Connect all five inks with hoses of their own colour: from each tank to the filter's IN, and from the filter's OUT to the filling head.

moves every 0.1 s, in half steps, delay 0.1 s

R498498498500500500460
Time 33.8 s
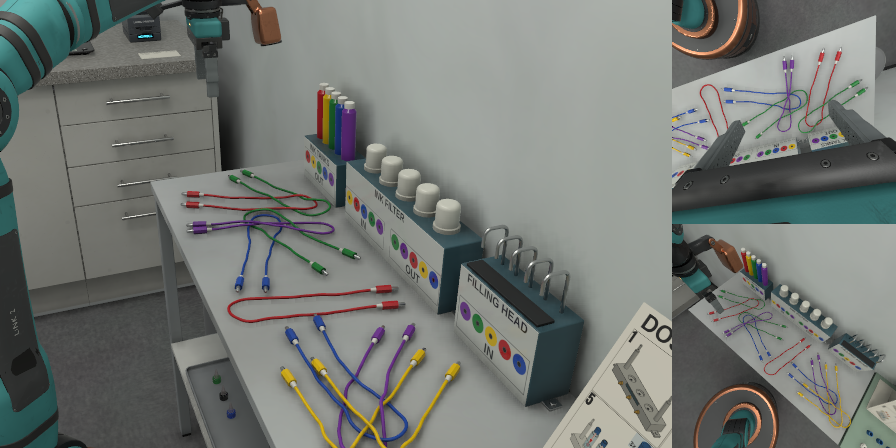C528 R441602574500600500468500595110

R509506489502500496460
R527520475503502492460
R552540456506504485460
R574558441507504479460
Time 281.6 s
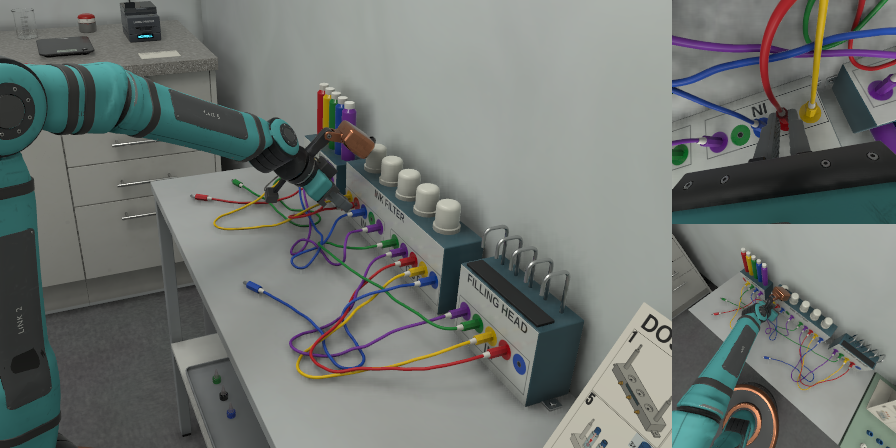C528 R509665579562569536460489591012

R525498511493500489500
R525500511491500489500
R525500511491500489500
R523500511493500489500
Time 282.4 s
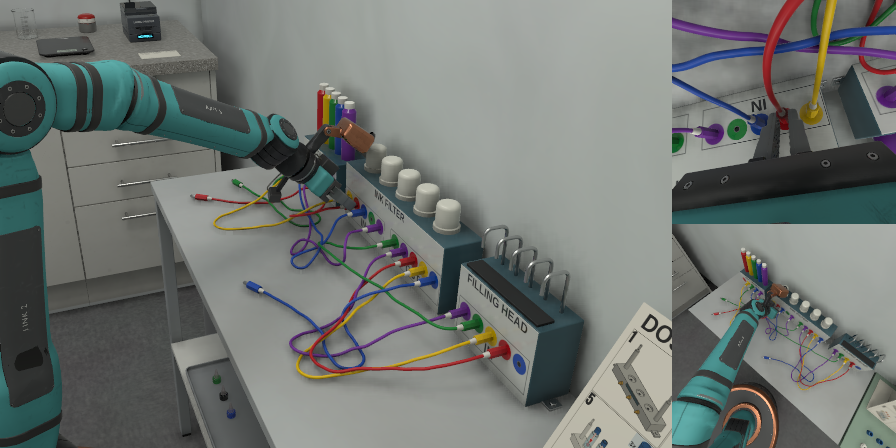C528 R511665580566569529460499592013

hold
R508498503501500496500
R498498498500500500500
R496498498
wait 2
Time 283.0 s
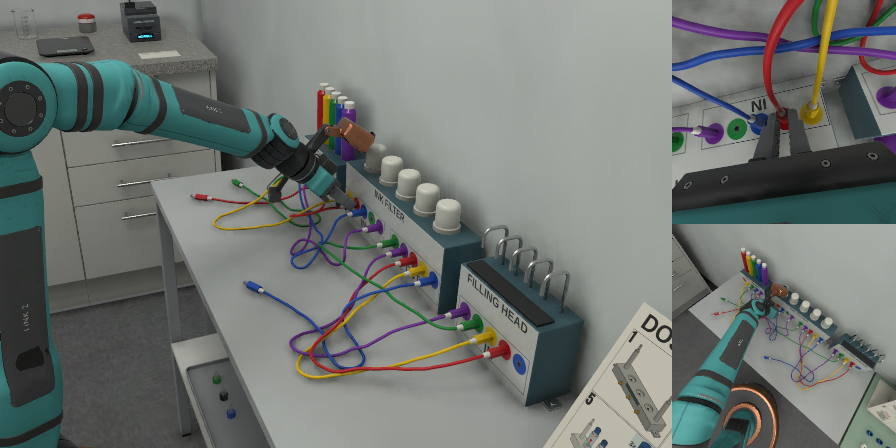C528 R511665580566569529460500592013

hold
hold
R498498498500500500513
hold
hold
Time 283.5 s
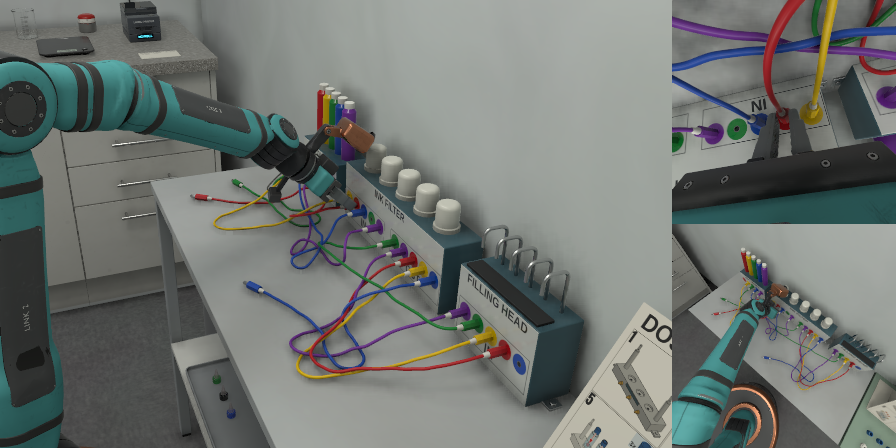C528 R511665580566569529460500592025

hold
R486474498500496500500
R468438500500488500500
R451418506500478500500
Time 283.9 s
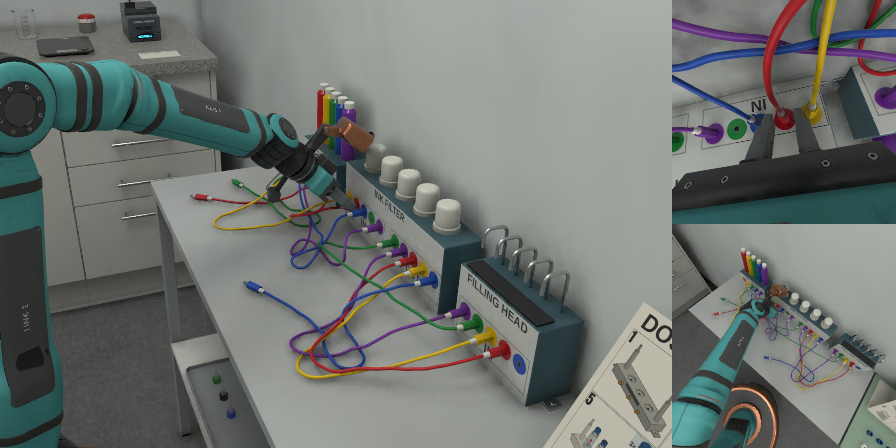C528 R510664580565570530459500591026

R441428519500464500500
R442452531500456500503
R442474541500450500500
R444484543500448500500
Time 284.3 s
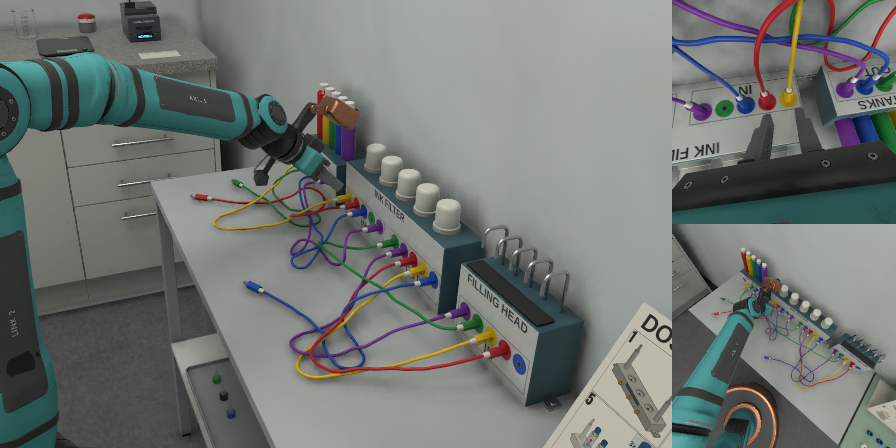C528 R501654583559570540443500583029

R444490545500446500500
R446494545500446500500
R446496545502446502500
R446496545502446502500
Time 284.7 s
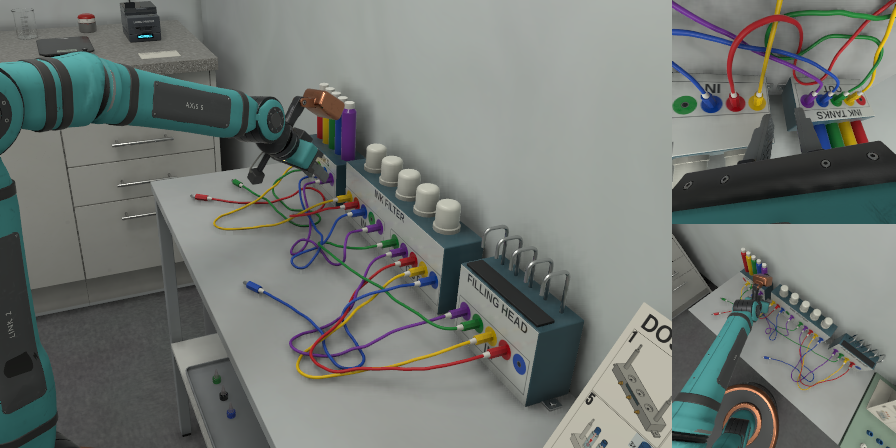C528 R493653590546570555423501564029

R444496545502446502500
R443496547500446500500
R443496547500446500500
R443498547500444502500
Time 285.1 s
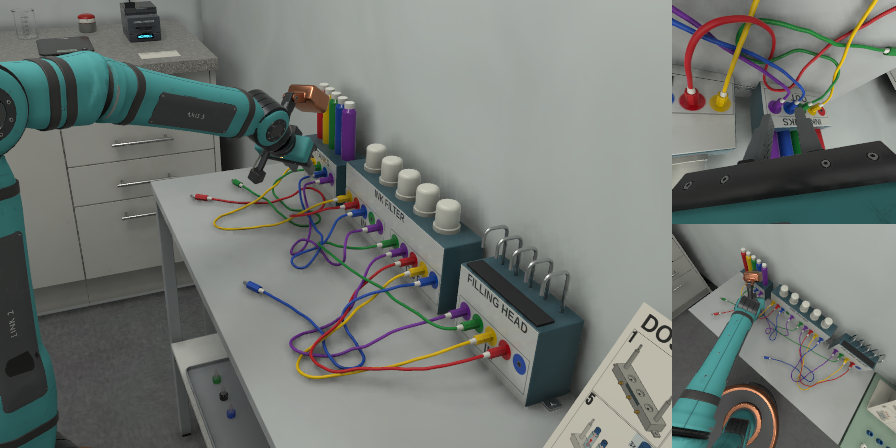C528 R485652598528571565408501540029

R444496545500444502500
R444496545500444502500
R444498545500446502500
R444498545500446502500
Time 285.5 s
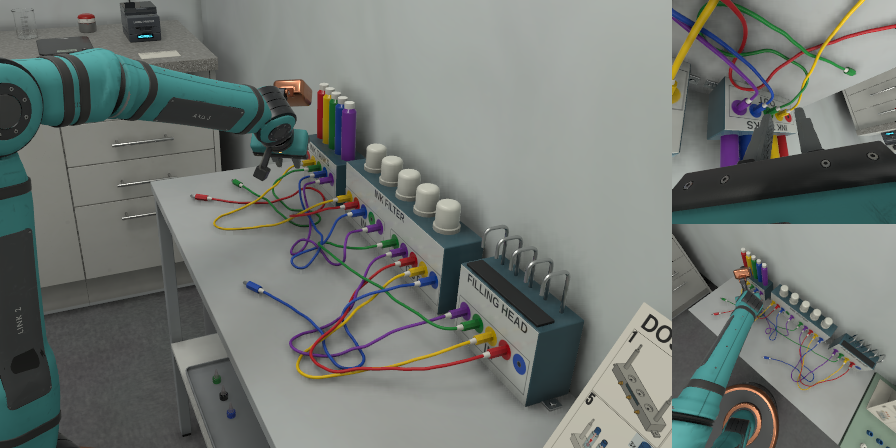C528 R476652605508571570401501511029

R444496545500446502500
R444498545500446502500
R444498545500446500500
R444504545500446500500
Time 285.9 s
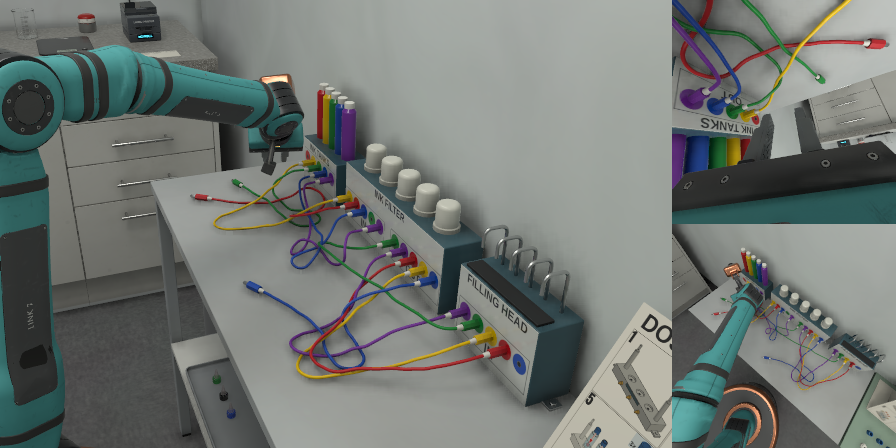C528 R468652612488572569401500483029

R444510545500446500500
R444520545500446502500
R446528545500446502500
R448534542500450502500
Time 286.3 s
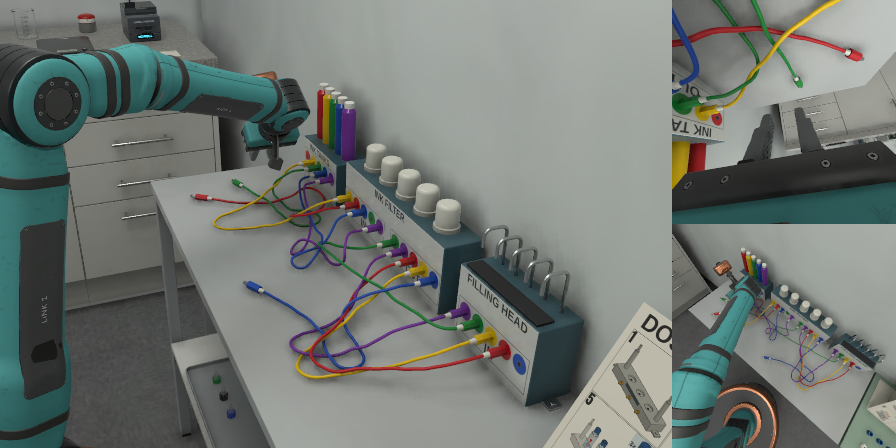C528 R459654620470572562410500456029

R453532538500454500500
R460528531500460500500
R467522524500468500500
R478514515500478500500
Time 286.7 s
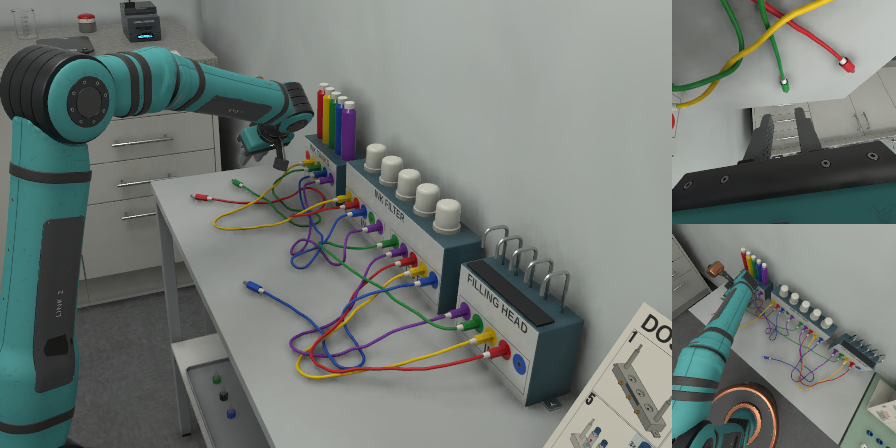C528 R452660626455572553424500436029

hold
hold
R496498499
hold
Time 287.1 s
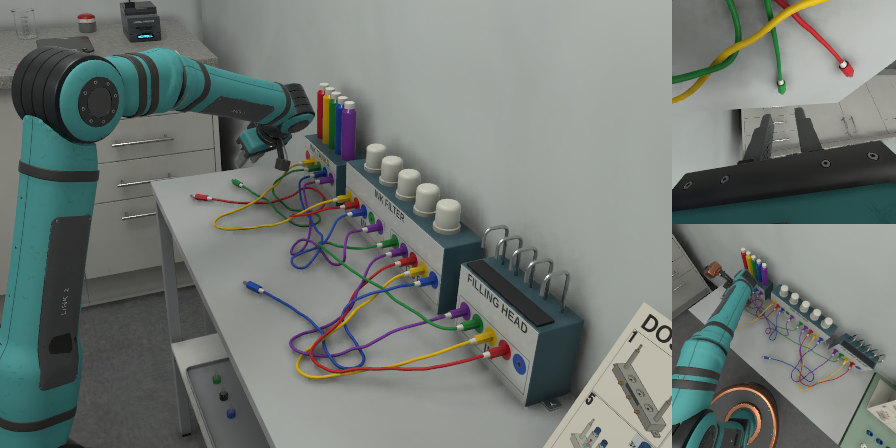C528 R450661627452572550428500430029

hold
hold
R491510505500504500500
R484524512500508500500
R473548523498514500500
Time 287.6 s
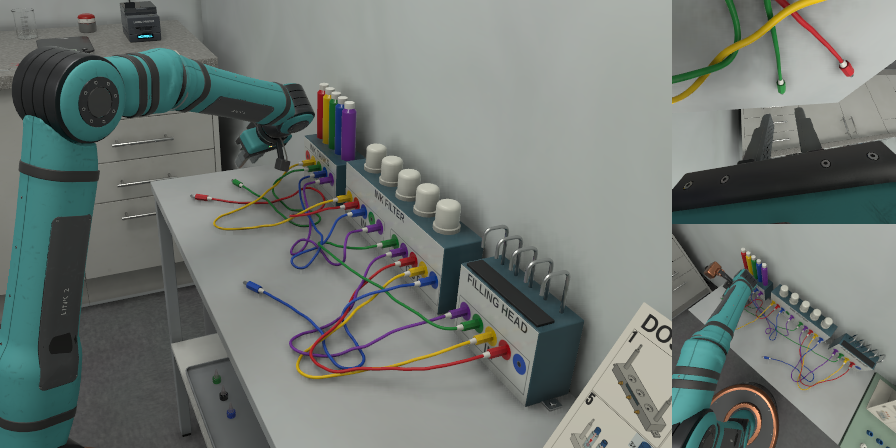C528 R450662628452572550428500430029

R468564528498518498500
R473566525498516498500
R480556518498512498500
R489542509
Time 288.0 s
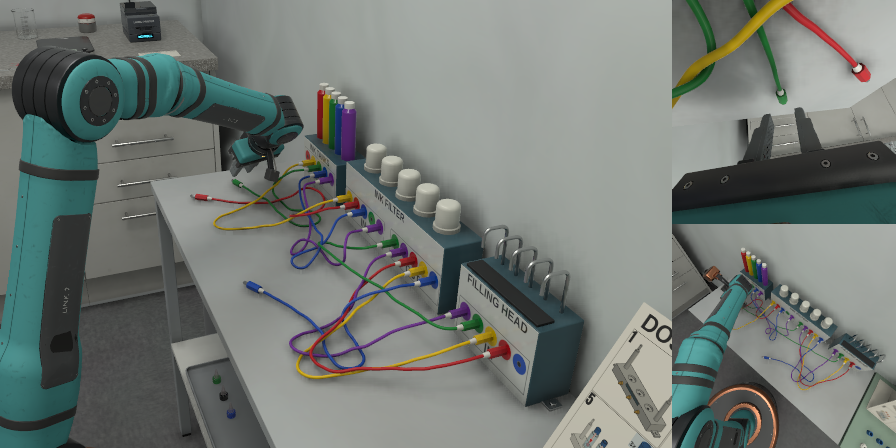C528 R446670632456573553423500436029

R494530503500504500500
R496522499
R496514499
hold
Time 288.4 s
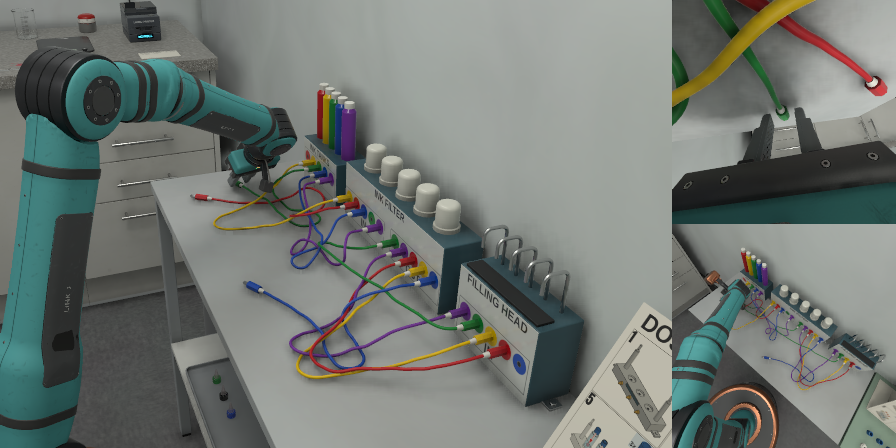C528 R445677633458573553421500438029

hold
R498498498
R498498498500500500471
hold
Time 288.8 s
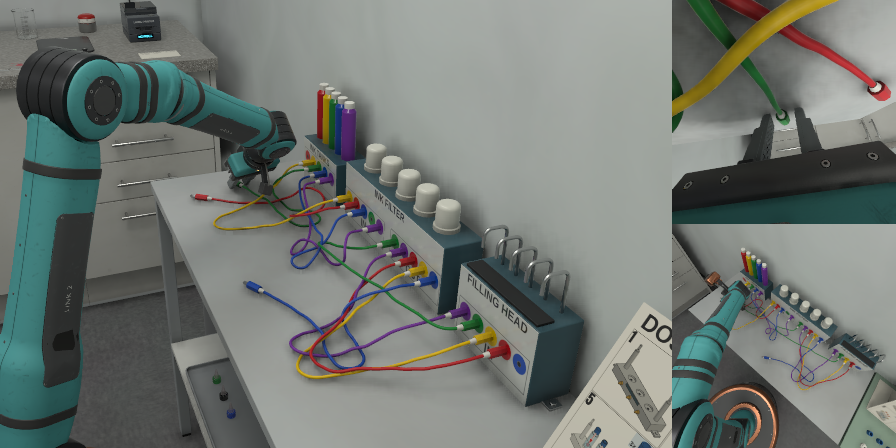C528 R444678633458573554421500439029

hold
hold
R500496498
hold
hold
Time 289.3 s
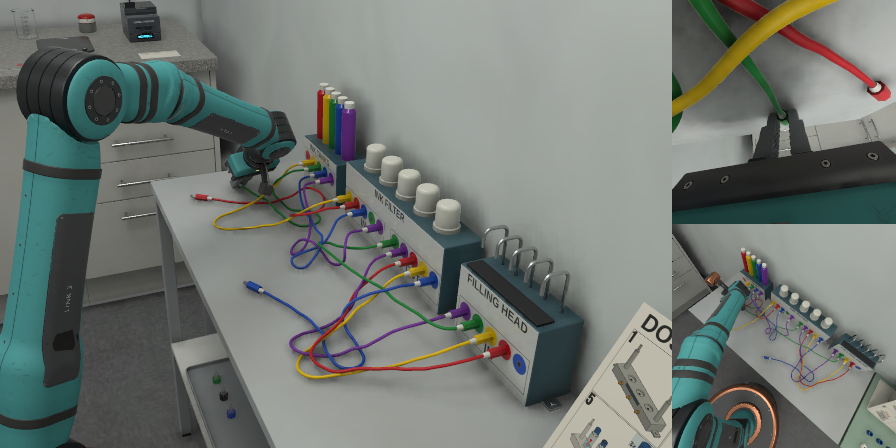C528 R444678633458573554421499439013

R508452487500508500500
R515410476502516500500
R527372459502528500500
R535362446502534498500
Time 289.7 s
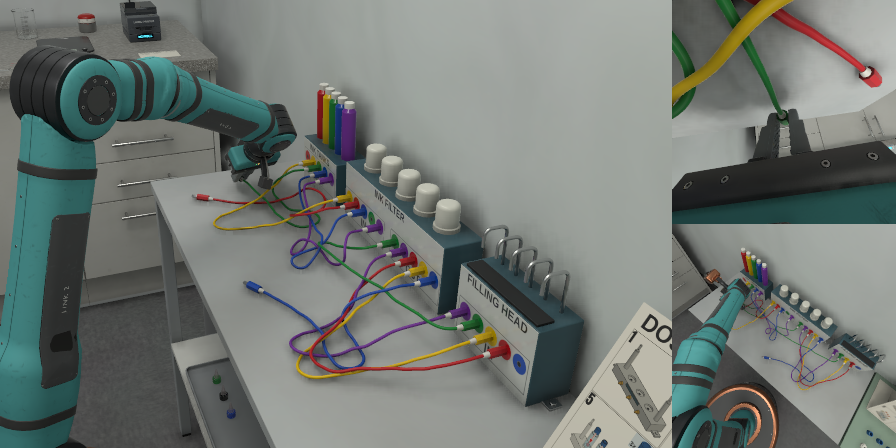C528 R446671632460573556418499442013

R545370435502542500500
R550384428502546500500
R552412424502550500500
R555440420502552500500
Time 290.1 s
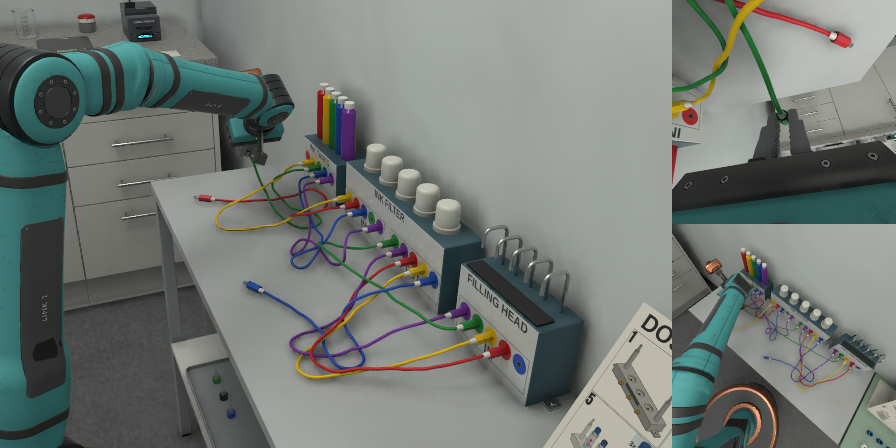C528 R453652622473572564408499461013

R557468421502554498500
R557484419502554498500
R557492419500554498500
R557496419500554498500
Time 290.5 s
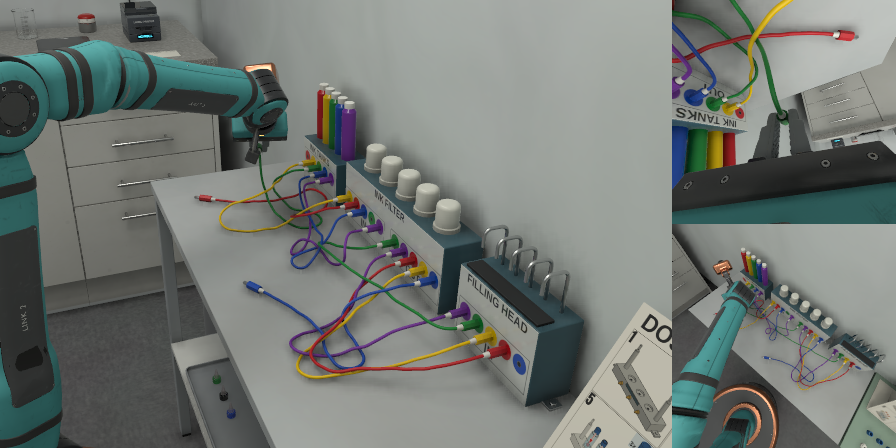C528 R461647610492571569401500489013

R557498419500554498500
R557498419502554498500
R557496419502554498500
R557496419502554498500
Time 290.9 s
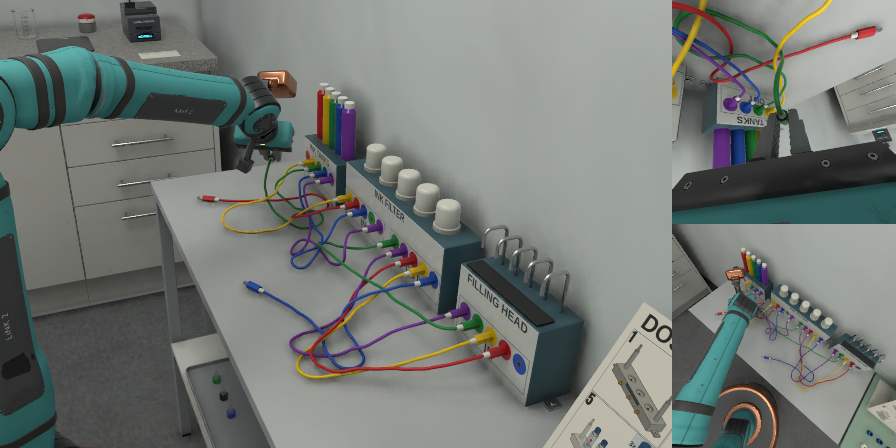C528 R470647598512571569401500517013

R557498419502554498500
R557498419502554498500
R557498419500554498500
R557496419500554498500
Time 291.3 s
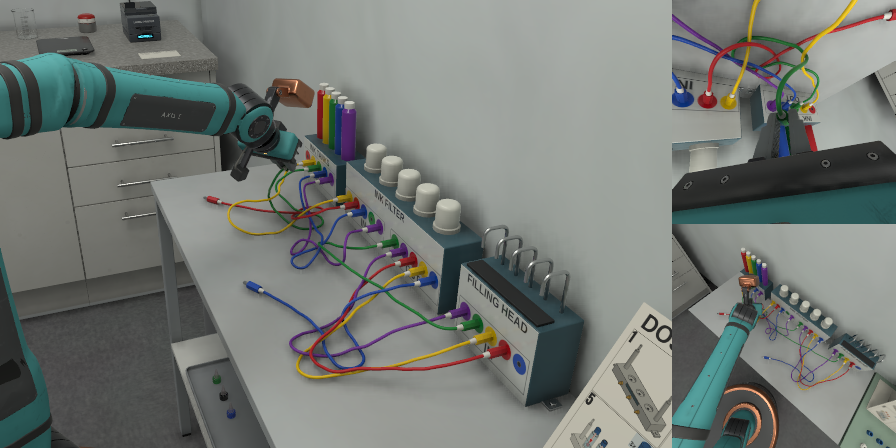C528 R479647586531570564410499544013

R557498419500554498500
R557502419500554498500
R559508419500554498500
R559518419500554498500
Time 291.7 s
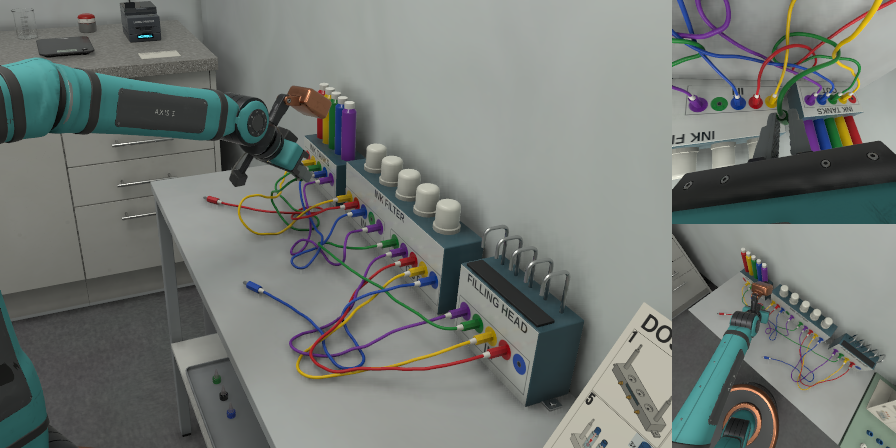C528 R488647574548570553426499568013

R563534421500554498500
R566546426501554496500
R574554445498546498500
R579556466498536498500
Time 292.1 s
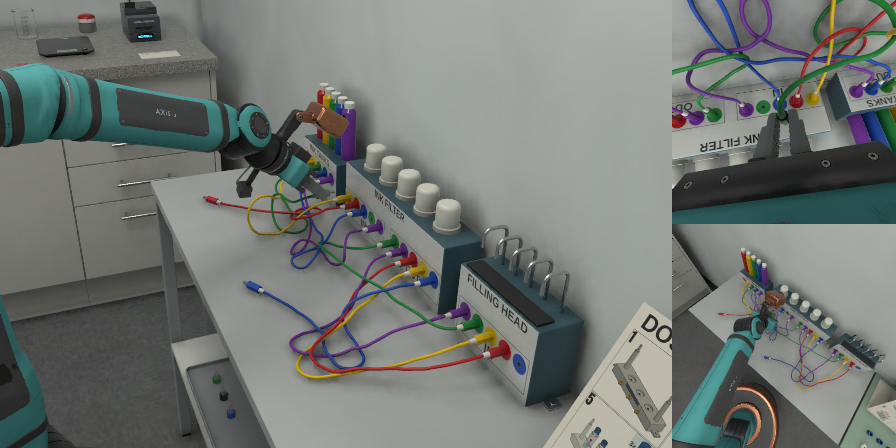C528 R498652562562569538448499586013

R572548487498524498500
R559538499
R536522503
hold
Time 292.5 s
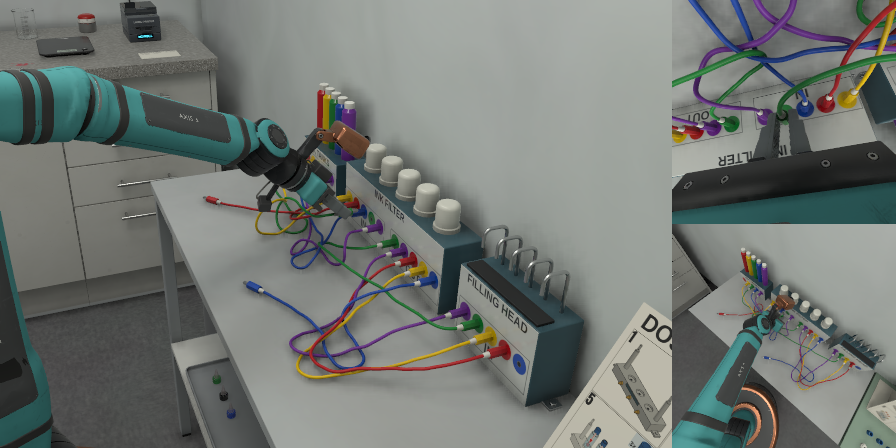C528 R509660560567569529460500592013

hold
R502498498
hold
hold
R500500498
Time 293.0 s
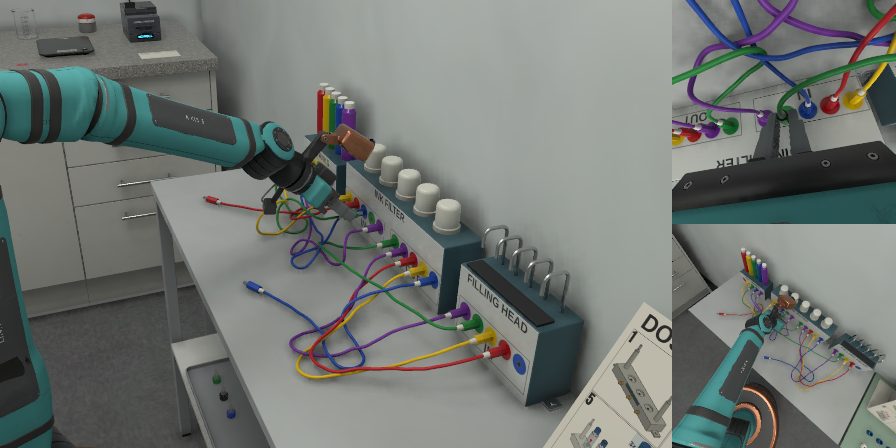C528 R510661560567568529460500592013

R504512501504500502500
R512524504507500505500
R517526506511500506500
R519520507513500506500
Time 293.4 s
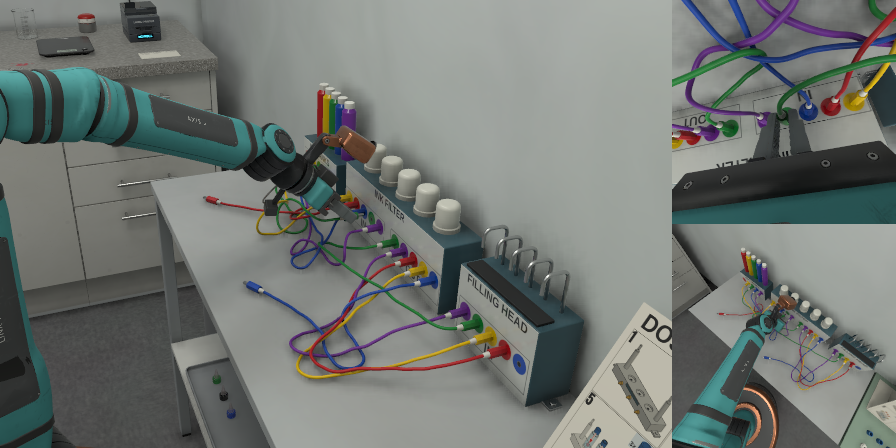C528 R511662561566569530460498592013

R519510507513500506500
R521502507514500504500
R523498509510500503500
R523498509
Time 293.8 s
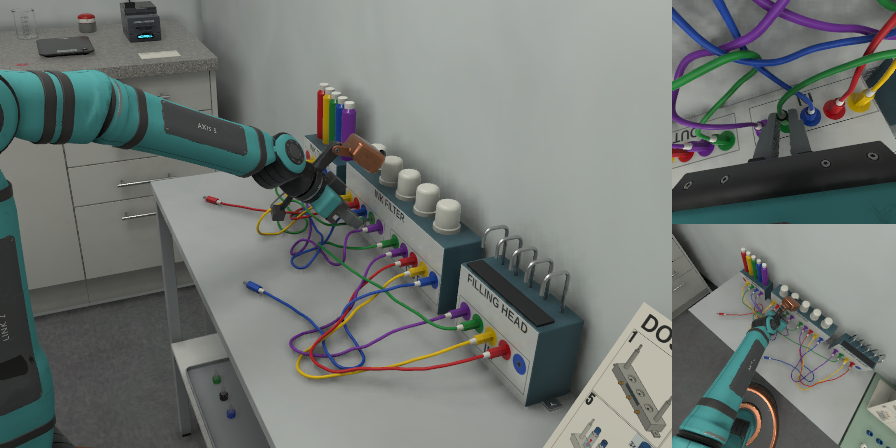C528 R514665562564569535461491591013

R523498511500500498500
R525500511499500494500
R527500512495500491500
R525500509493500491500
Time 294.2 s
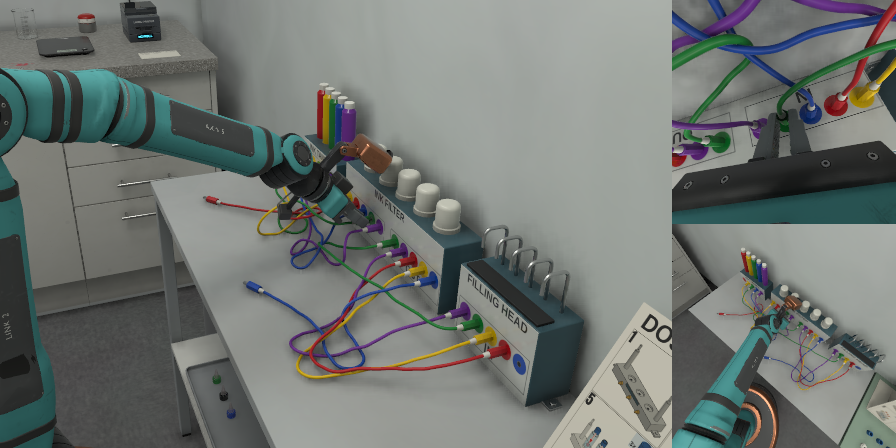C528 R517665563564568536461489591013

R525500509491500491500
R525500509491500491500
R517500506491500491500
R519500507491500491500
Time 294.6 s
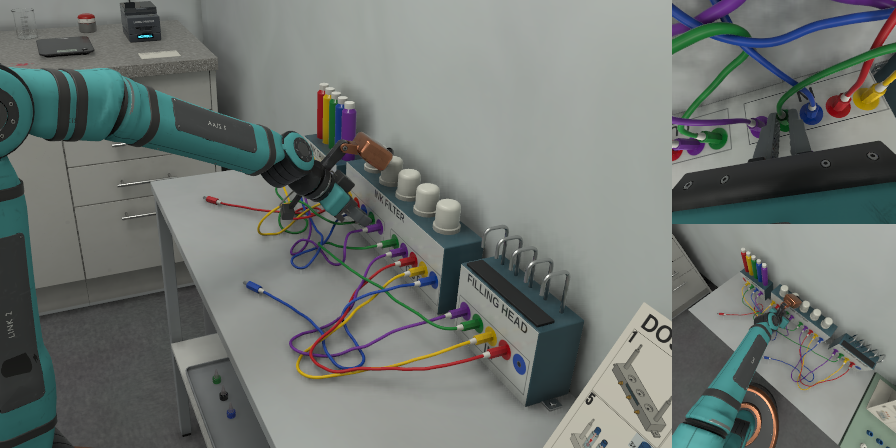C528 R518665564566568532461495592013

hold
hold
hold
hold
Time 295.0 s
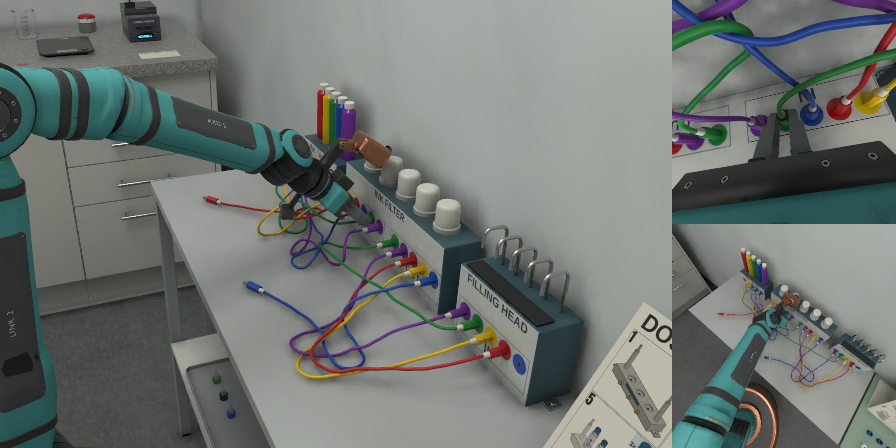C528 R518665564567568530460499592013

R508500503500500498500
R498498498498500500500
R496498498
hold
R496498498500500500500
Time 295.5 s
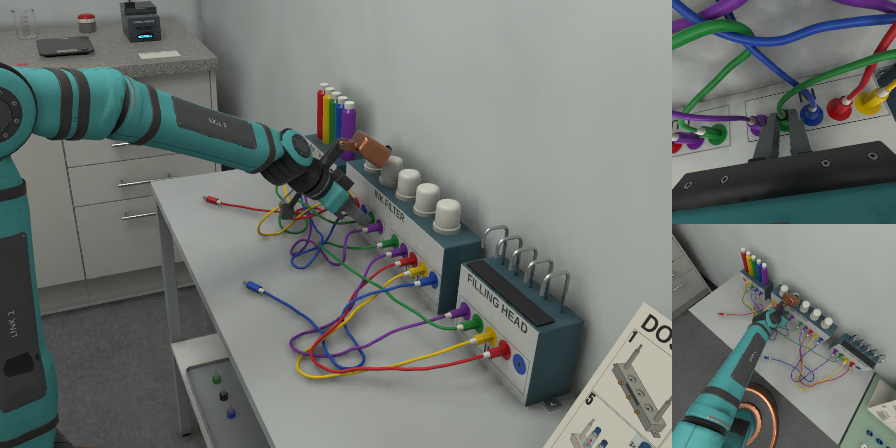C528 R518665564567569529460500592013

hold
hold
hold
R498498498500500500513
hold
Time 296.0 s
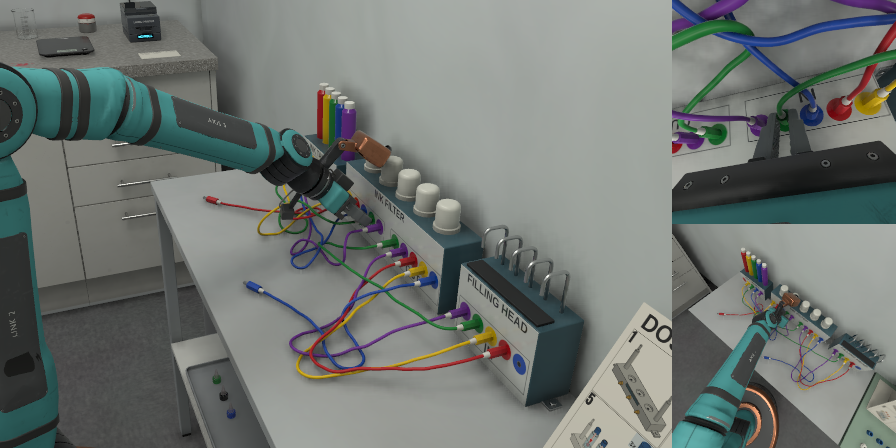C528 R518665564567568529460500592015

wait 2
R496494498
R489472494500498500500
R474448495500494500500
R456432500500482500500
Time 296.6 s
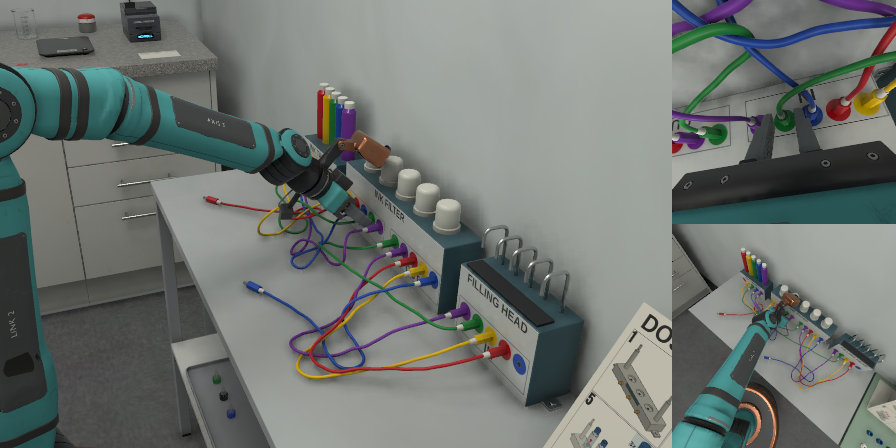C528 R518665564567569529460500592026

R440430510500468500503
R433446522500458502500
R432462529500452502500
R433478534500450502500
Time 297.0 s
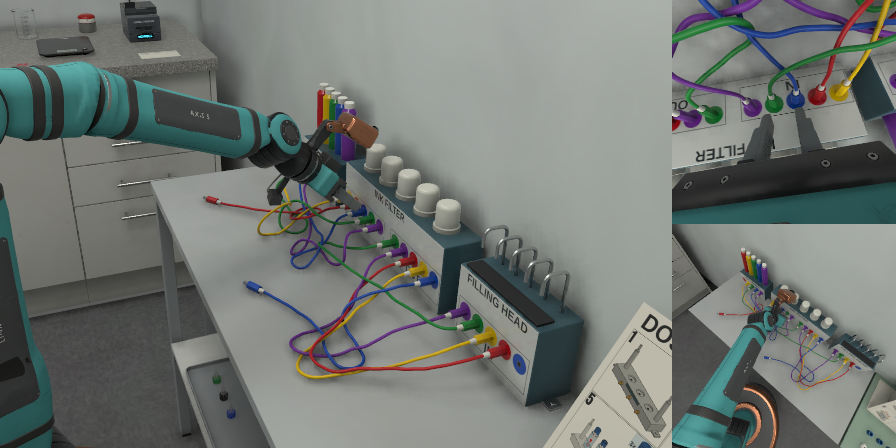C528 R510655565562569537449500586029

R435486534500448500500
R437492534500446500500
R437494536500446502500
R437496536500446502500
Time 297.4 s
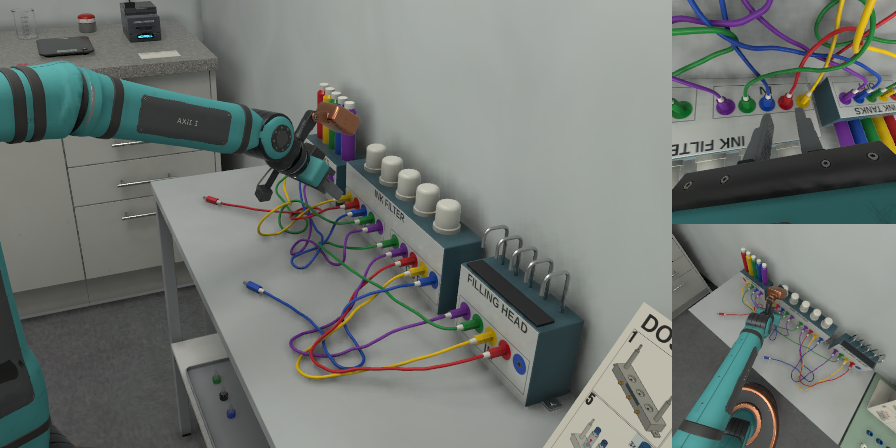C528 R500653570550570552428501569029

R435496536502446502500
R435496536502446500500
R433496536502446500500
R435496536500448500500
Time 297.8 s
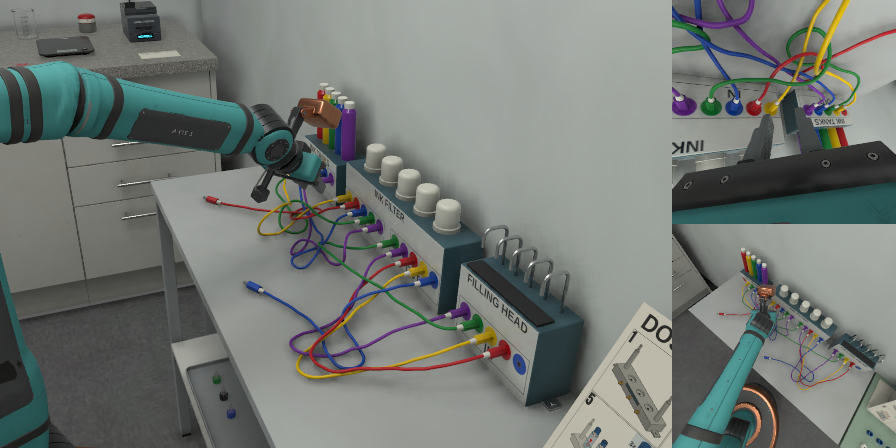C528 R491652576533570563411500546029

R435496536500448502500
R435496536500448502500
R435498536500446502500
R435498536500446502500
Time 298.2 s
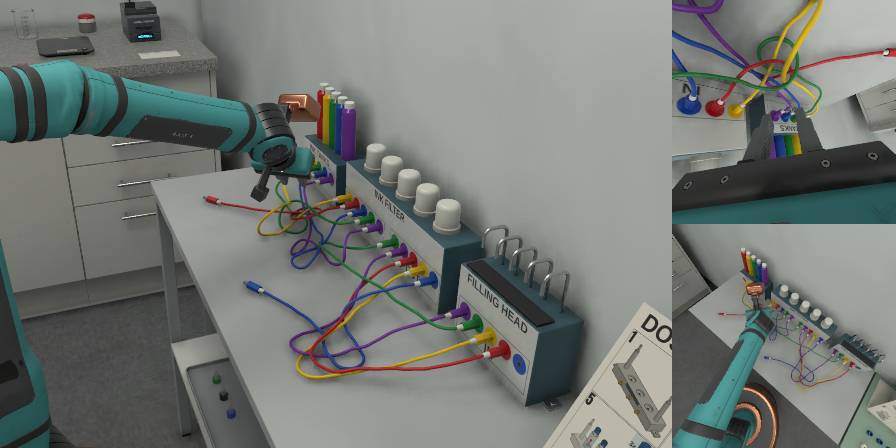C528 R481652581515570569402500521029

R435500536500446502500
R435500534500446502500
R433498534500446502500
R435498534498446500500
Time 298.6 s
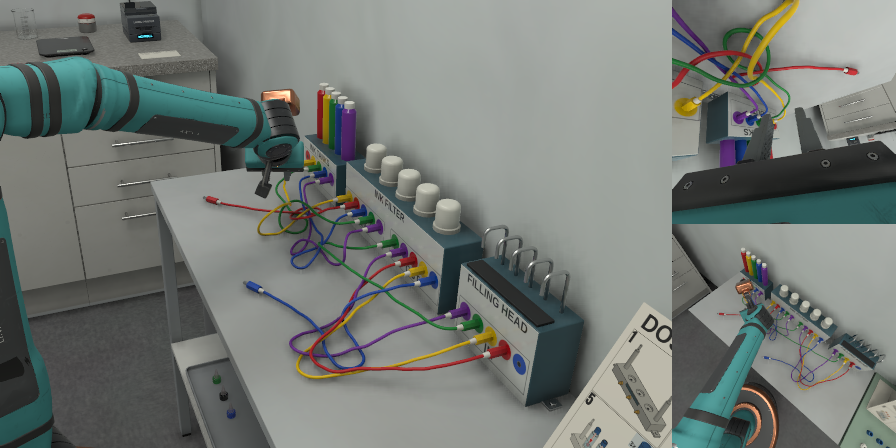C528 R471652587495571571400500492029

R435500534498448500500
R435500534498448500500
R435502534498448502500
R435508536500446502500
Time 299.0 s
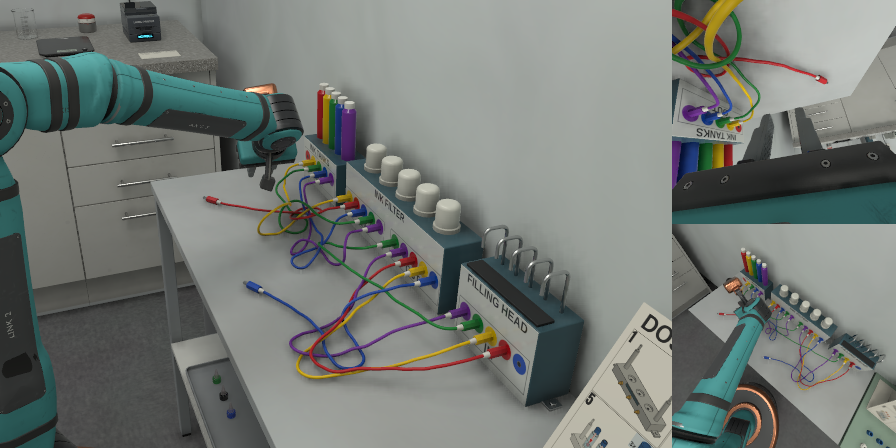C528 R461652593476571566406501465029

R435514534500446502500
R435524534500446500500
R435530534500448500500
R442534531500452500500
